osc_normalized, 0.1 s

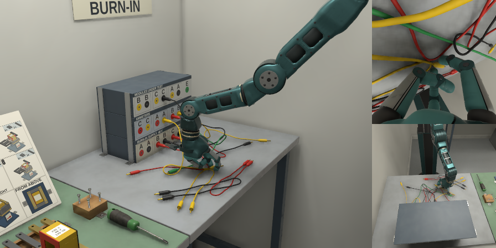R 483 71 860, -23 -53 -82, -34 -74 58, 29, tips 0 30 106, 17 10 153, -17 10 152. Base. Camera -129 1079 1441, 55 -77 -34, -82 -58 -1

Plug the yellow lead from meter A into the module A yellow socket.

[0.000, 0.000, 0.000, 0.000, 0.000, 0.000, 0.74, 0.000, 0.000, 0.000, 0.000, 0.000, 0.000, 0.109, -0.063, -0.047, 0.000, 0.000, 0.000]
